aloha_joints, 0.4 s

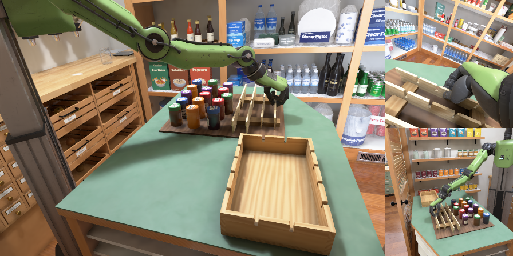R joints 43 19 37 -41 43, 703 -398 952, 23 14 -96, 68 -73 6, 0, tips 16 39 124, 24 54 125, 8 54 125, -10 41 58. Torso joints 869. Base. Camera 71 -988 1293, 39 80 -46, 88 -47 -8
[0.749, 0.331, 0.650, -0.713, 0.759, 0.00, 0.016, 0.039, 0.124, 0.024, 0.054, 0.125, 0.008, 0.054, 0.125, -0.010, 0.041, 0.058, 0.869, 0.000, 0.000, 0.000]

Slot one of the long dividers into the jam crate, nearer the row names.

[0.741, 0.335, 0.685, -0.740, 0.762, 0.00, 0.017, 0.060, 0.115, 0.022, 0.044, 0.121, 0.005, 0.044, 0.120, -0.010, 0.041, 0.059, 0.869, 0.000, 0.000, 0.000]
